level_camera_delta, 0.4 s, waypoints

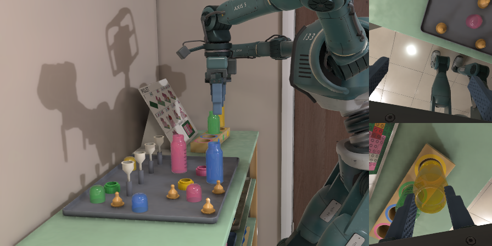R 142 288 2089, -1 100 0, 88 1 48, 39. L 78 174 1140, 0 100 0, 11 0 99, 110. Base. Camera 468, -1 19 98, 100 3 0

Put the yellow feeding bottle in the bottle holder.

R498514499500500500495 L500500500 B500500500
